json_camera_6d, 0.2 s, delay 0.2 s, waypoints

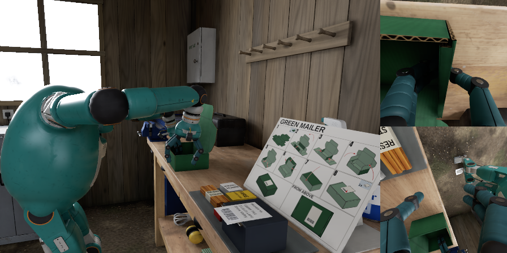R -30 117 872, -21 92 32, -97 -17 -15, 73, tips 0 -46 146, 12 44 146, -12 44 147. L -67 136 1345, 23 94 26, -29 -19 94, 3, tips 0 7 143, 12 -13 146, -12 -13 145. Base. Camera 375, 1 -99 -16
{"right": {"position": [-0.030, 0.117, 0.872], "rotation": [0.089, 0.341, -0.936, -0.973, -0.170, -0.154], "gripper": 0.073, "thumb": [0.000, -0.046, 0.146], "index": [0.012, 0.044, 0.146], "middle": [-0.012, 0.044, 0.147]}, "left": {"position": [-0.067, 0.136, 1.345], "rotation": [-0.930, 0.288, -0.230, -0.291, -0.193, 0.937], "gripper": 0.003, "thumb": [0.000, 0.007, 0.143], "index": [0.012, -0.013, 0.146], "middle": [-0.012, -0.013, 0.145]}, "base": [0.000, 0.000, 0.000]}

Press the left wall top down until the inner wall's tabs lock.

{"right": {"position": [-0.030, 0.138, 0.805], "rotation": [0.338, 0.157, -0.928, -0.941, 0.038, -0.336], "gripper": 0.074, "thumb": [0.000, -0.046, 0.146], "index": [0.012, 0.044, 0.147], "middle": [-0.012, 0.045, 0.146]}, "left": {"position": [-0.067, 0.138, 1.345], "rotation": [-0.932, 0.282, -0.228, -0.287, -0.191, 0.939], "gripper": 0.000, "thumb": [0.000, -0.017, 0.127], "index": [0.012, 0.007, 0.137], "middle": [-0.012, 0.010, 0.135]}, "base": [0.000, 0.000, 0.000]}
